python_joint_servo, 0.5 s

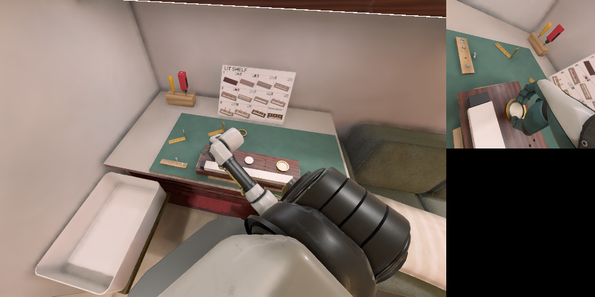R joints -1 15 111 6 -73 15, 438 -312 74, 0 0 -100, 98 -18 0, 33, tips 15 23 124, 23 71 125, 6 72 124, -10 40 66, -22 39 60. Torso joints 416. Base. Head -38 52. Camera 50 -49 712, 48 -38 -79, -61 -79 0
arm.servo_j([-0.010, 0.259, 1.930, 0.102, -1.278, 0.269])
arm.gripper.move(0.033)
arm.move_thumb(0.015, 0.023, 0.124)
arm.move_index(0.023, 0.071, 0.125)
arm.move_middle(0.006, 0.072, 0.124)
arm.move_ring(-0.010, 0.040, 0.066)
arm.move_little(-0.022, 0.039, 0.060)
torso.move(0.416)
base.move(0.000, 0.000, 0.000)
head.move(-0.662, 0.907)

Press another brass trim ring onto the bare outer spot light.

arm.servo_j([-0.011, 0.250, 1.876, 0.109, -1.261, 0.259])
arm.gripper.move(0.018)
arm.move_thumb(0.016, 0.031, 0.123)
arm.move_index(0.023, 0.068, 0.125)
arm.move_middle(0.006, 0.068, 0.124)
arm.move_ring(-0.010, 0.040, 0.063)
arm.move_little(-0.021, 0.039, 0.058)
torso.move(0.415)
head.move(-0.660, 0.907)
